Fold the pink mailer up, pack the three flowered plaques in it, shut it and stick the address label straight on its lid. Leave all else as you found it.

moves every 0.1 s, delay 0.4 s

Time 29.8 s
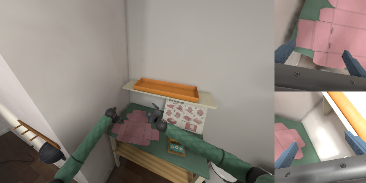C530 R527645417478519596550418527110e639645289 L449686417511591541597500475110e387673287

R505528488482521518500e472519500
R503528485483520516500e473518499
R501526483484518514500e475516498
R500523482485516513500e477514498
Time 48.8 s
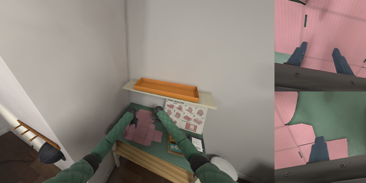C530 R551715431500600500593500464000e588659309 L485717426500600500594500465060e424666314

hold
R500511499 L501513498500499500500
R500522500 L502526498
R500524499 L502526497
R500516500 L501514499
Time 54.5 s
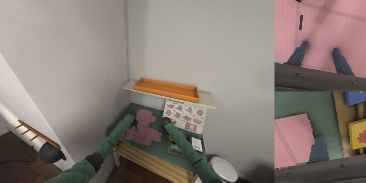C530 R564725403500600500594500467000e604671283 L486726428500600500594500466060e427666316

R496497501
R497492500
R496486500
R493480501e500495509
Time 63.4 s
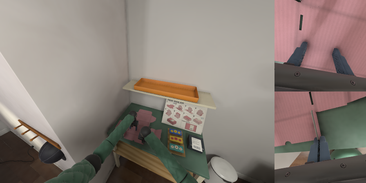C530 R513718386499598522594508467002e587682272 L486726428500600500594500466060e427666316

R504486518494500502500
R504487519492500501500
R504490520491500501500
R505493521492501501500
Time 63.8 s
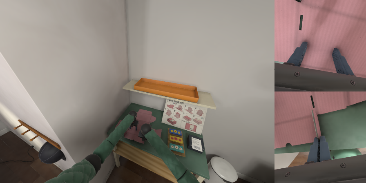C530 R515714389498599517594507468002e586680278 L486726428500600500594500467060e427666316

R506497522492501501500
R507502523495501499500
R508506523499501498500
R507510521
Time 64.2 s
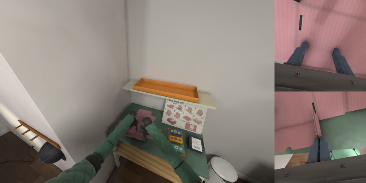C530 R517710396497600501594503467002e581675289 L486726429500600501594500467060e427666316

R506513518
R505514514
R504514511
R502512505
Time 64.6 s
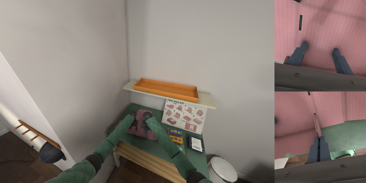C530 R519709403498600493594500466003e579672297 L486726429500600501594500467060e428666316

R500509501502500499516
hold
hold
hold
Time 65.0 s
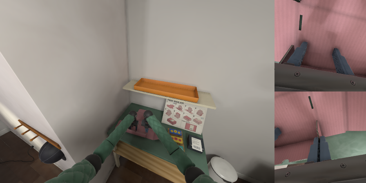C530 R522712410498600493594500466002e578669301 L486726429500600501594500467060e428666316

R501497501
R506482512
R512470525
R518472538
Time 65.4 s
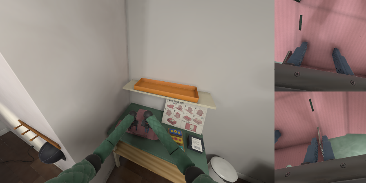C530 R522714410498600494594500467018e578669300 L486726428500600501594500467060e427666316

R521483546500500500504
R521494550
R519501551e488462544
R517506553
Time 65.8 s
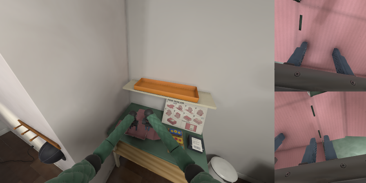C530 R524708415499600495594500466018e579667304 L486726428500600501594500467060e427667315

R513508549
R507505530
hold
hold
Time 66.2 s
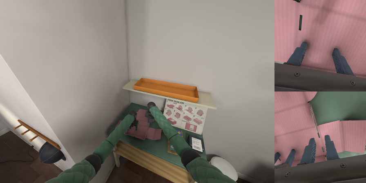C530 R533705435498600494594500466022e576654319 L486726428500600501594500467060e427667315

hold
hold
hold
R500500499
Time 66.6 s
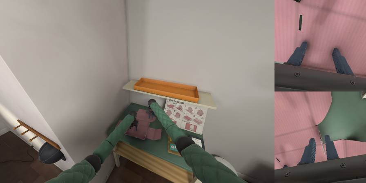C530 R536708448498600494594500466022e571643329 L486726427500600501594500467060e427667314

R500500499
hold
hold
R499511502500499500500
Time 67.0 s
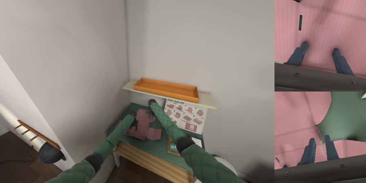C530 R536707448499600495594500466022e571644329 L486726427500600501594500467060e427667314

R499523504500498500500
R499524502
R499516500
R500508499
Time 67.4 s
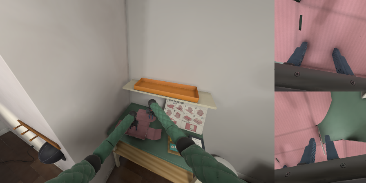C530 R536708448499600495594500466022e571644329 L486726427500600501594500467060e427667314

R500502499
hold
R500499498500500500478
hold
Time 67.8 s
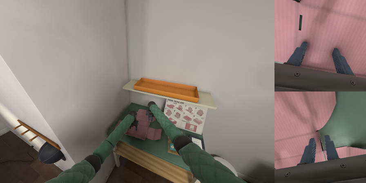C530 R536717450499600494595499468022e567642330 L486726427500600501594500467060e427667314

hold
hold
hold
R501495496
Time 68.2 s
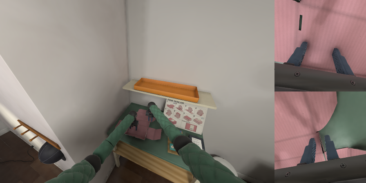C530 R536718450499600495595500468014e567642330 L486726427500600501594500467060e427667314

R499491493
R497486490502500499500
R495484488504500499500
R494484485509499497500
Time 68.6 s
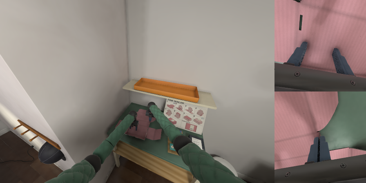C530 R536718450498600495595500468002e567642330 L486726427500600501594500466060e427667314

R493485483514499496500
R492487482516500496500
R491490481517499496500
R490494481516499495500e515518475
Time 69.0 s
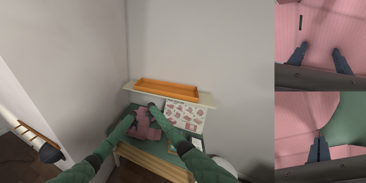C530 R535714446501600502595499468002e571648325 L486726427500600500594500465060e427667314

R489497479515499495500
R489502478509499498500
R489506477
R490511479
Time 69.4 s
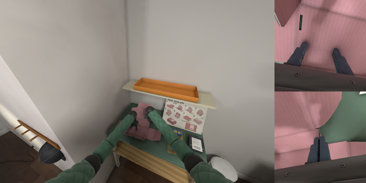C530 R533710439510596528595499467002e580660311 L486726427500600500593500464060e426667315

R491514481
R492516483
R493516487 L498508497500499500476
R495514492 L499494497500503500500
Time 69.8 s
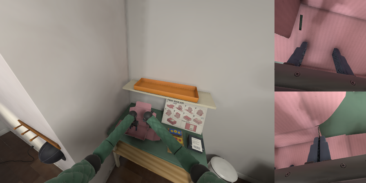C530 R530708432515590541594500467002e586666302 L486726428500600500593500464060e427667316

R496512496 L499477496501508500500
L500461497502511500500
L500457496503512500500e485491508
L500457497503513499500e486490510
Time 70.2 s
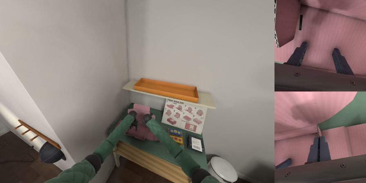C530 R528710427515590541594500467002e586669298 L486726428500600501593500464060e427666316

L500461498502512499500
L500474499
L501489499500503500500
hold
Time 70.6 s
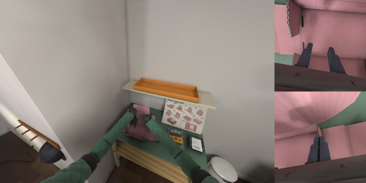C530 R528711426515591540594500467002e586669297 L486712426500600504586502450036e421666316

hold
hold
Le515504498
Le526510492
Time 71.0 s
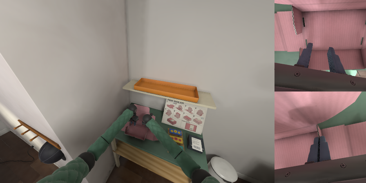C530 R528711426515591540594500467002e586669297 L486703426501600505581502442036e417664318

Le533512490
L500499500e533511490
Le534509491
Le533507492
hold
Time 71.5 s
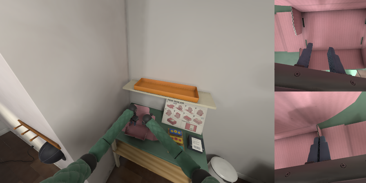C530 R528711426514591540594500467002e586669297 L487703426502600505581501442036e422666315

hold
hold
L499499499500518501500
L499499499501536502500e482491512
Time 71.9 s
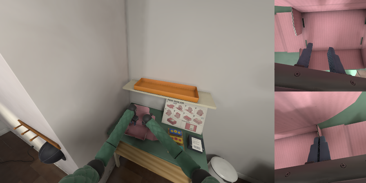C530 R528711426514591540594500467002e586669297 L486703426502600505581501442036e435671310

L498499499501544502500
L500499499501545502500
L499499500500544502500
L497499499500543502500
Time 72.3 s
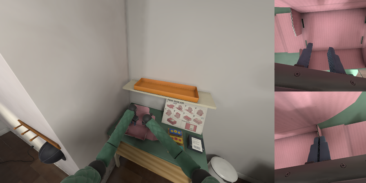C530 R528711426514591540594500467002e586669297 L487703426502600505576502435036e434671310

L487497497501532501500
L476497493502521500500
L470496492503515499500
L470496492503513500500
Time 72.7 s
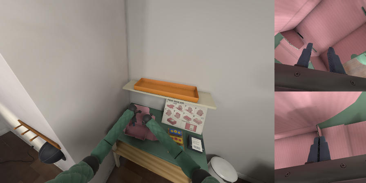C530 R528711426514591540594500467002e586669297 L487704426501600505521505402036e423667315

L469496492502513500500
L472496493502512500500
L482498496501508500500
hold
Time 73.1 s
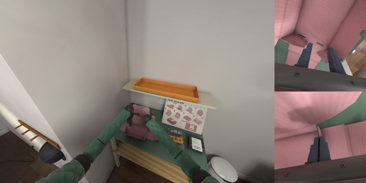C530 R528711426514591540594500467002e586669297 L478703424502600507484508402036e410665314

hold
hold
hold
hold
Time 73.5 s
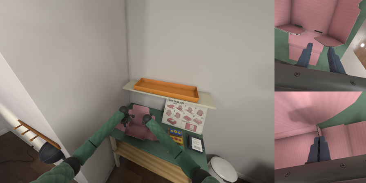C530 R528711426514591540594500467002e587669297 L468702422503599510468510406036e399663311

L500498498
hold
hold
hold
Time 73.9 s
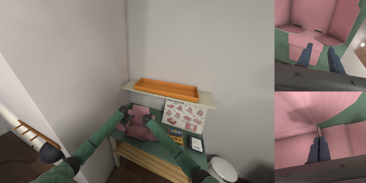C530 R528711426514591540594500467002e586669297 L468702422503599510468510406036e398663311

L503507498
L504514498500501500500
L506513504
L506505514
L507503518
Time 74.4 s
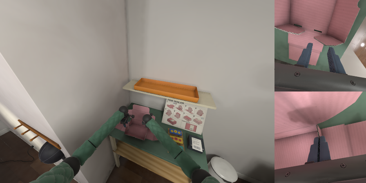C530 R528711426514591540594500467002e587669297 L468702422503599510468510406036e398663311

L507505519
L507506519501500500500
L507507518
L506509517
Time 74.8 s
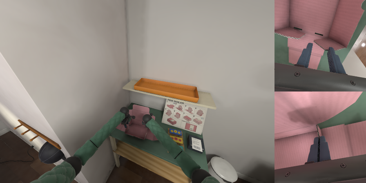C530 R528711426514591540594500467002e586669297 L470706425503600509467510406036e402663314

L506511515
L503510509
L501509503
hold
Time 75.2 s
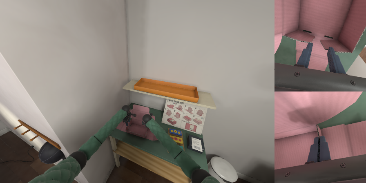C530 R528711426514591540594500467002e586669297 L472707432503600509467510406036e406661318

R499509499498499501514
hold
hold
hold
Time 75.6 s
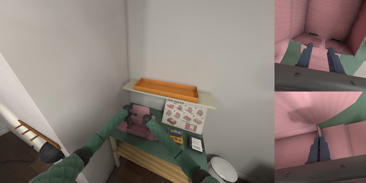C530 R528711426514591540594500467002e586669297 L474710436503599510467510406035e409659321

hold
L500506497
hold
hold
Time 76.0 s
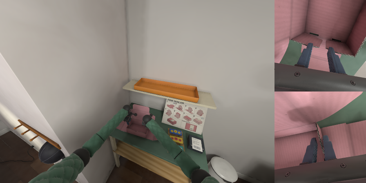C530 R528714426513591538595500468016e586669297 L474710436504599510467511406036e409659320

hold
R505484494498500501500
R512470487495500502500
R526472480490500503500
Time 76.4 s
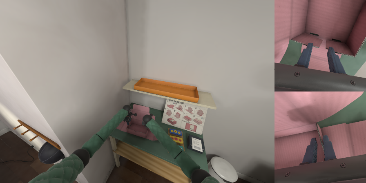C530 R528714426513591538595500468016e586670296 L474710436504599511467511406035e409659320

R538486474486501504484e524495497
R544495471485501505500
R545500472485501505500
R543510474486500505500
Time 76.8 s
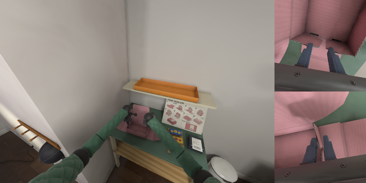C530 R533705421511594532595500468016e591669295 L474710436504599511467511406035e409659320

R540519477488500504500
R538526479489500503500
R530528484492500503500
R518534490
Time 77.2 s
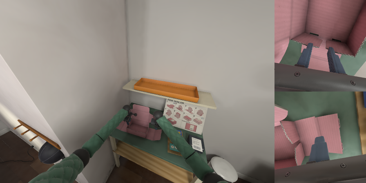C530 R548705411505599514594500467000e599668292 L474710436504599511467511406035e409659320

R506534496498500500500
R492515501
R483492505
R476478508
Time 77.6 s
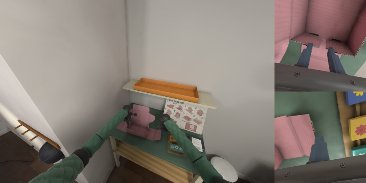C530 R562716404500600501595500467000e606669286 L474710436504599511467511406035e409659320

R472475509
R469474510
R470475509
R470473509501500500500e483492522
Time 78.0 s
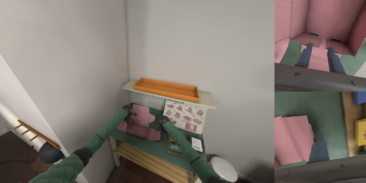C530 R559720405500600499595500467000e604670286 L474710436503599511468511406035e409659320

R472475509502501500530 Le510500502
R477479507507500498500
R481483506512500496540
R483488505514500495540
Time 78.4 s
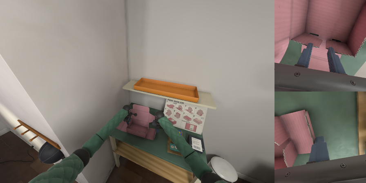C530 R545709409500600500595500467000e596668294 L474710436504599511468511406035e409659320

R480491506515500495540
R475497507515500495539
R473501509515500495523
R481505508514500495500
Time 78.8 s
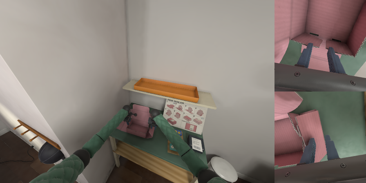C530 R538702412505599511594500467034e594668296 L474710436504599511467511406035e410660319

R490509507514499495490
R495513507514499496500
R493515506513499496468
R491513506508500497500
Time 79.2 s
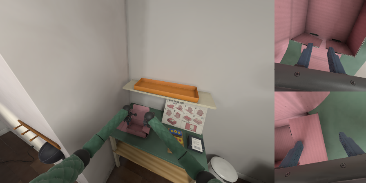C530 R528702416512594532594500467085e591670294 L474710436504599511467511406035e410660320

R490510506503500499487
R491513505
R494518503500500500494e492499506
R499521500
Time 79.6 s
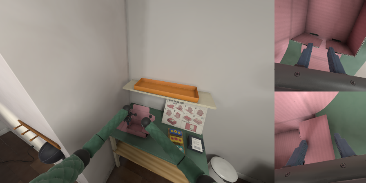C530 R525707419517585549595500467054e590672291 L474710436504599511467511406035e410660320

R503520498500500500487
R506518497
R506516497500500500490
R509510497500500500483
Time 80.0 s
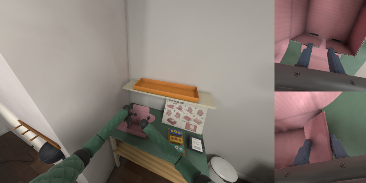C530 R522714421518585550594500467045e587672292 L474710436504599511467511406035e410660320

R508507497499500501490
R507504497499500501490
hold
R504501498500500499497
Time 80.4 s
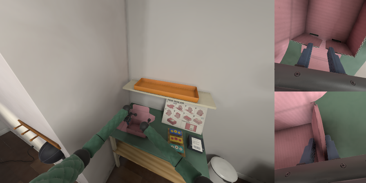C530 R524720421518584550594499467020e587673290 L474710437504599511467511406035e410660320

hold
R503500498500500500497
hold
hold
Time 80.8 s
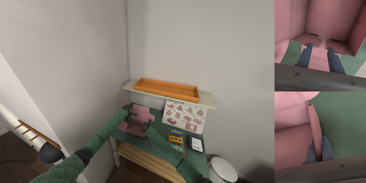C530 R525721420517585550594500467009e589674288 L474710436504599511467511406035e410660320

hold
hold
R502507499500500500507
R500514499
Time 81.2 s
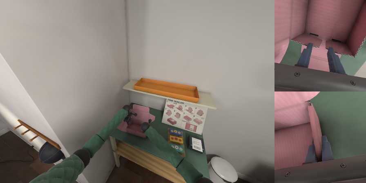C530 R526721420518585550594500467008e589674288 L474710436504599511467511406035e410660320

R500520499
R501517500
hold
R502514501502500499485
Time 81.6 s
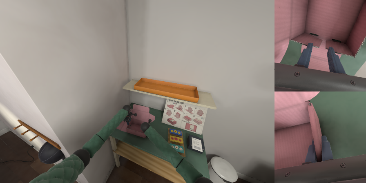C530 R525723420518585550594500467015e588674289 L474710437504599511467512406035e410660320

hold
hold
hold
hold
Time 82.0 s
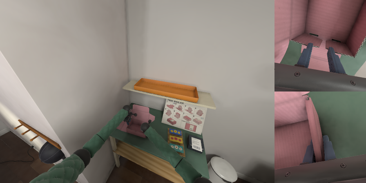C530 R525724421516586548594500467015e587674290 L474710437504599511467512406035e411660321

hold
R501513502504500499510
R501513502504500499505
hold
hold
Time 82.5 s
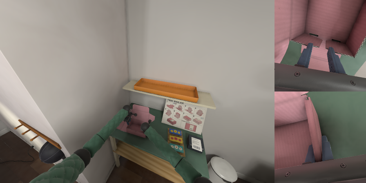C530 R525724421517587547594500467009e586674291 L474710438504599511467511406035e411660322

hold
hold
R503509501 L495503498498498500465
R503503501 L487496497497494501500
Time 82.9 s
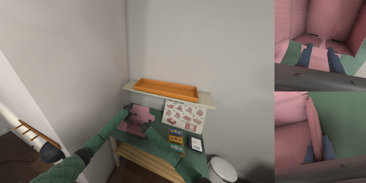C530 R525724421516587547595501467014e587674291 L474710438504599511467511406035e411660322

R503500502e501498503 L481488496496491501500
L480482494496491500500
R502502500503501498486 L485482495497482500500
L493490496498467499500
